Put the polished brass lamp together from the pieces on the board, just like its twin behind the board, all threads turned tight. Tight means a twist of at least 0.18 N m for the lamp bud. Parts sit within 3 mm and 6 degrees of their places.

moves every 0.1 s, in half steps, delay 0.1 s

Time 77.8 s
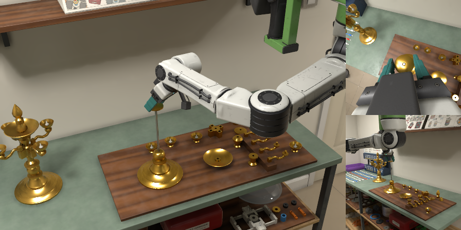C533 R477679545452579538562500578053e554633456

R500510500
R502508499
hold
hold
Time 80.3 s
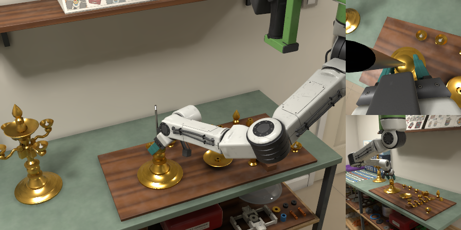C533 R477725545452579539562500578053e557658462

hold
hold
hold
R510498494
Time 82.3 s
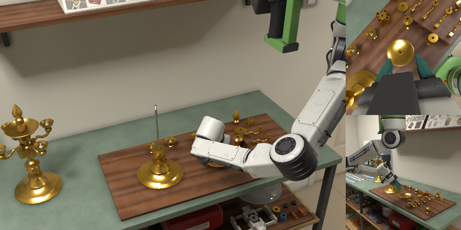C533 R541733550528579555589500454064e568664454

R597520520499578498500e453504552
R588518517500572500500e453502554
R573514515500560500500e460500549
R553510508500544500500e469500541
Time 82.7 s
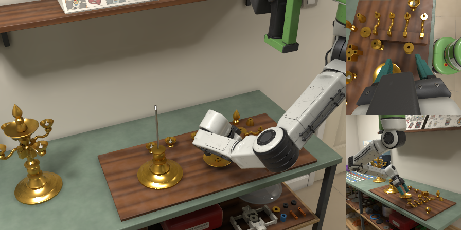C533 R560737554553579532552500415064e559665464

R531506507500526500500
R514502503500512500500
hold
hold
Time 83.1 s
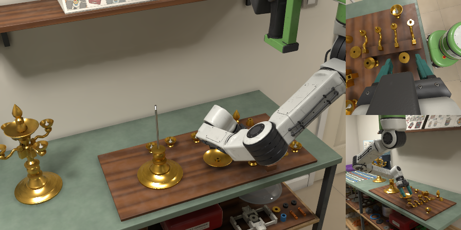C533 R566738555557579523536500407064e557665468

R500500500
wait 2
R512520504500500500486
R523542508
R524558511
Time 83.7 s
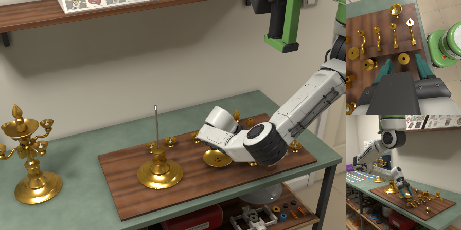C533 R569743556558579523536500407064e558668469

R519562509
R512550504
R504532500e502512510
R500516500
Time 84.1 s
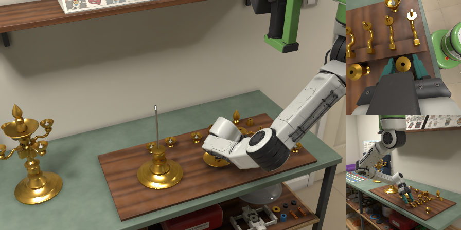C533 R571753557558579523536500407050e560673472

hold
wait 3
R500498500500500500460
R500500500500500500460
R500500500500500500460
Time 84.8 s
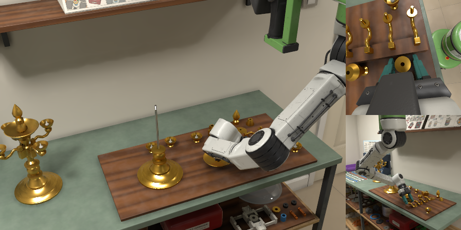C533 R571754557557579523536500407050e560673472

hold
R500498500500500500460
R500500500500500500460
R500496500
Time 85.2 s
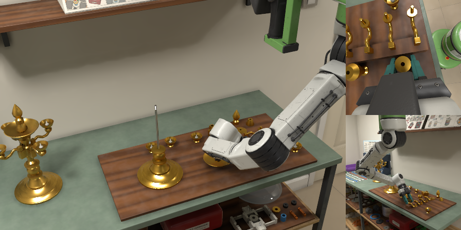C533 R571754557557579523536500407039e560673472

R500486500
R497470499500496500500
R480448498500482500500
R457428496499464498500
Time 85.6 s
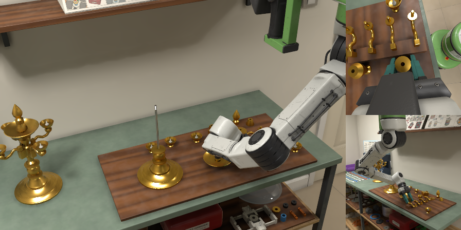C533 R570748557556579526541500409039e560671469

R432414494499446498500e521462437
R416410492500432500500e530458431
R407410489500424500500e533460434
R403412491502422499500e530458442
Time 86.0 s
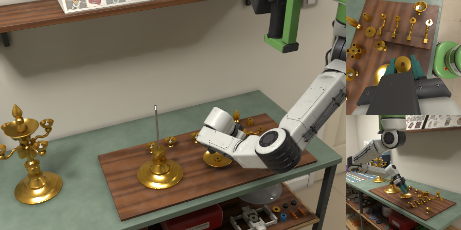C533 R553729556538579548578500438039e565662456

R399414492502422499500e522458454
R397414493500422500500
R395416492500422500500
R393416493500424500500
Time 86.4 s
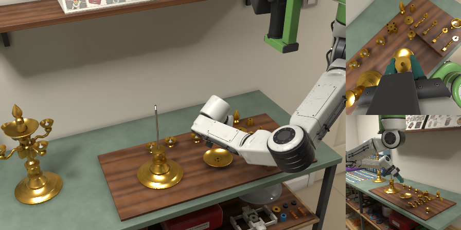C533 R531711554506579561600500490039e568652447

R394416490500426500500e480424489
R396416489500428500500e470412500
R397416487501432502500e467414509
R399414486501438502500e467420518
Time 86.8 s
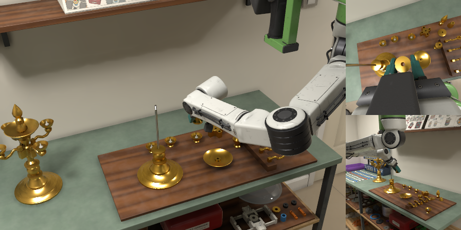C533 R509694552475579556591500541039e562635447

R400414483500446500500e468426522
R403414480500454500500e471432523
R409418480500464500500e473442529
R416426481500472500500e477454527
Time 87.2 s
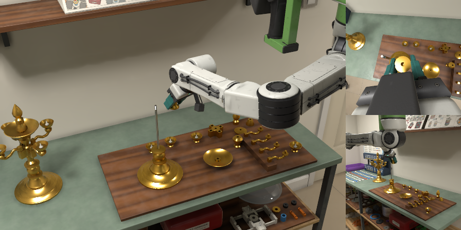C533 R488676548457579544572500570039e556621452

R431452486500478500500e481470523
R450480489501484502500e487482516
R473504492501490502500e494500507
R490510498
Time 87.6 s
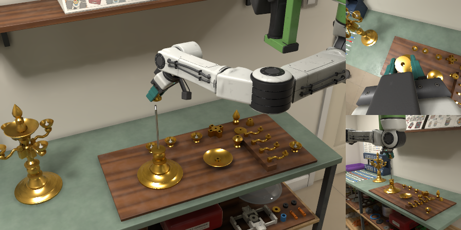C533 R477670545452579539563500578039e553617456

R500508500
hold
hold
hold
hold
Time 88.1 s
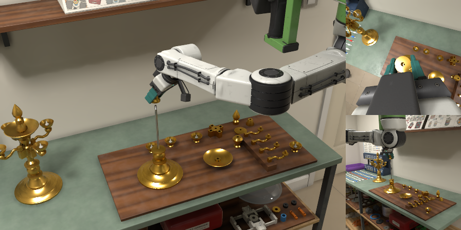C533 R477672545452579539563500578039e553618456

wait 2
R500502500
R500506500
R500510500
R502510499
R502510499
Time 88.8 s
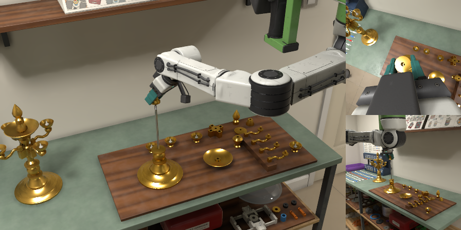C533 R477674546452579539563500578039e553619456

R500510500
R500512500
R500512500
R502510499
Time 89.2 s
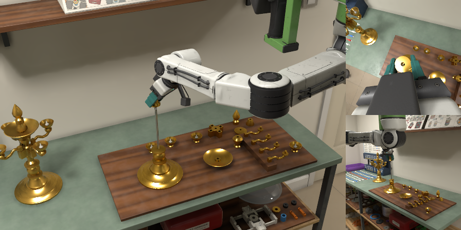C533 R476676546452579539563500578039e553621456

R502510499
R502510499
R500510500
R500510500
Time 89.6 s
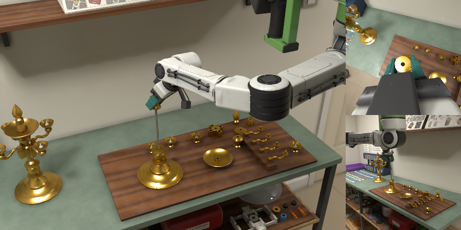C533 R477679545452579539563500578039e553623456

R500510500
R500510500
R500508500
hold
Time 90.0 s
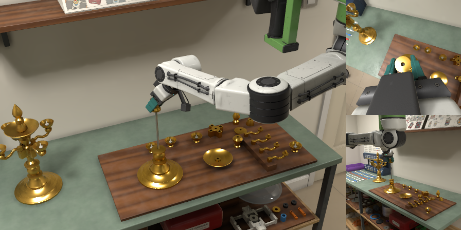C533 R476681545452579539563500578039e553624456

hold
hold
R500528500e500510500
R500560500e499528503
R500588500e500548504
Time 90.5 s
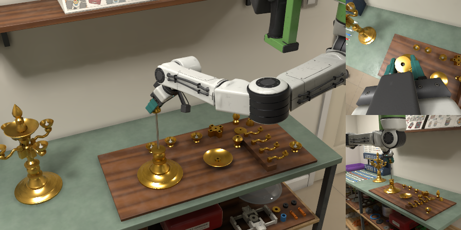C533 R476685545452579539563500578039e552627457

R500602500e499560509
R500612500e501568513
R500610500e502564514
R500596500e501556517
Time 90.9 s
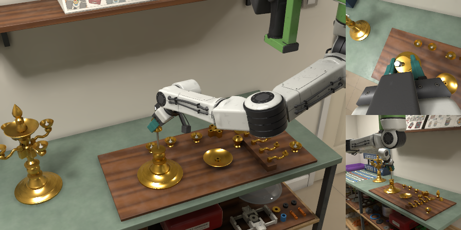C533 R476707545452579539563500578039e552640459

R500576500e502544514
R502548499
R502526499
R502510499
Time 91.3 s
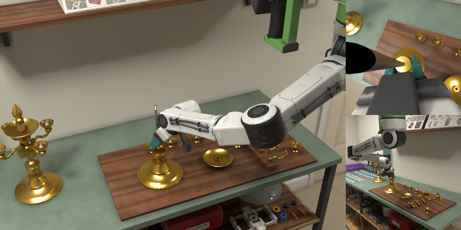C533 R477722545452579539563500578039e553647462

R500502500
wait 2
R500502500500500500540
R500502500500500500540
R500502500500500500540
R500502500500500500540
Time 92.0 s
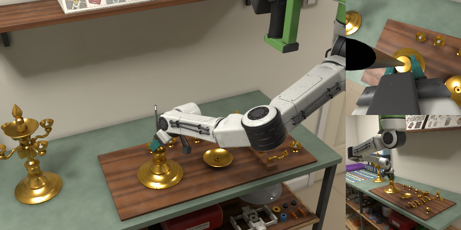C533 R477722545452578539563500578039e553648462

R500502500499500498540
R500500500500500500536
hold
hold
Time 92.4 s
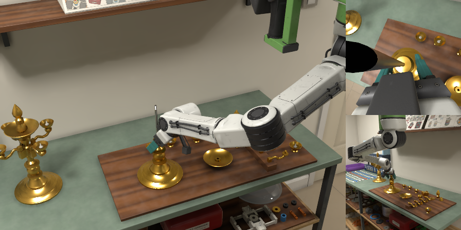C533 R476723545452578539563500578071e553648462

hold
hold
R508496494
R523492484
